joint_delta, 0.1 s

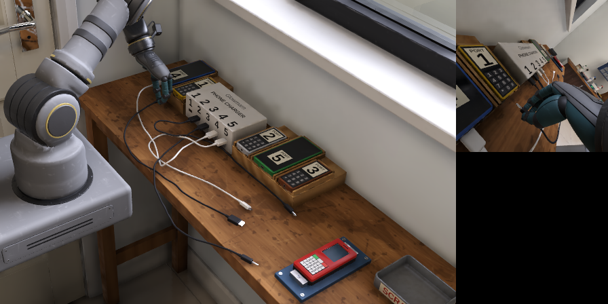R joints -13 53 41 87 124 -90 -23, 422 205 848, 0 -2 -100, 8 -100 2, 4, tips 13 31 104, 19 47 105, 4 48 105. Torso joints 531. Base. Camera -267 -941 1689, 50 63 -60, 81 -59 5

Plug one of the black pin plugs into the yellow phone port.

R499505497493496501497496t502519492i498488494m500492496 B500500500
